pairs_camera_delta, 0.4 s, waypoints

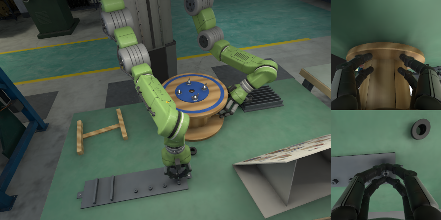R 44 221 669, 9 72 68, 99 -13 1, 0, tips 19 -5 146, 18 4 146, -18 7 147, -18 -8 147. L 245 -7 874, -62 58 52, 4 69 -72, 60, tips 18 38 146, 18 -38 146, -18 -38 147, -18 38 147. Base. Camera 660, -9 -72 -68

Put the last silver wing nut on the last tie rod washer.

R: position x=+0 y=-70 z=-17 rotation rx=-1.2 ry=-10.1 rz=-9.5 grip=+1 thumb thumb_x=+0 thumb_y=+31 thumb_z=-23 index index_x=+0 index_y=-43 index_z=-37 middle middle_x=+0 middle_y=-44 middle_z=-38 ring ring_x=+0 ring_y=+44 ring_z=-37 | L: position x=+0 y=+3 z=+5 rotation rx=+0.1 ry=-0.1 rz=+0.1 grip=-1 thumb thumb_x=+1 thumb_y=+1 thumb_z=+0 index index_x=+0 index_y=+1 index_z=+1 | base forward=+0 left=+0 turn_left=+0.0
